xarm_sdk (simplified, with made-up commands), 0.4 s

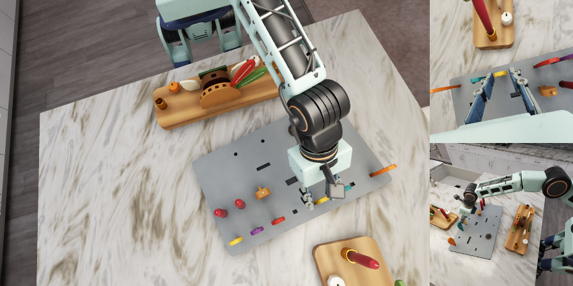R 784 227 104, 42 11 -90, 25 -97 0, 43. Camera 811 76 700, -33 -11 -94, 16 97 -17
arm.set_servo_cartesian([783.8, 226.7, 103.5, 179.8, -25.4, 14.7])
arm.set_gripper_position(264)

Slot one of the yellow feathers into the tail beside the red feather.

arm.set_servo_cartesian([784.2, 226.9, 103.4, 179.8, -25.4, 14.7])
arm.set_gripper_position(184)
